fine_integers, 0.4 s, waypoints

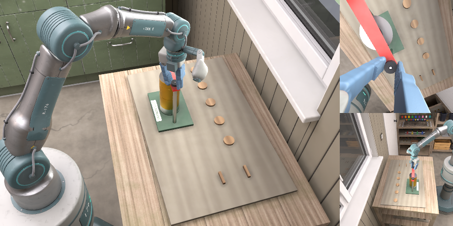R 508 343 253, 7 -3 -100, 86 -50 7, 27. Base. Camera 439 -571 1182, 3 64 -77, 100 -4 0
50799,34334,25350,26722,15318,681,2706,0,0,0

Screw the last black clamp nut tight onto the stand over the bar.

50909,34396,25448,26216,16186,675,4250,3,6,0
